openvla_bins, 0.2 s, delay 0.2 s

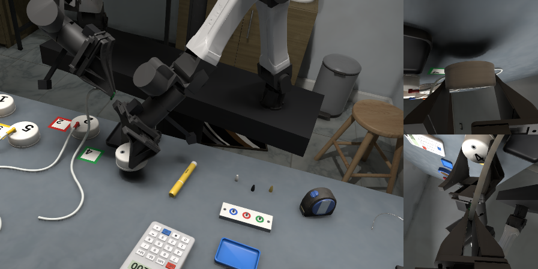R -203 -96 833, 77 63 8, 21 -37 91, 8. L -170 48 888, -73 67 14, 38 56 -73, 72. Camera 669, 12 -77 -63

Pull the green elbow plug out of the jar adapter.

128 128 128 128 128 128 0 127 131 132 132 110 121 224
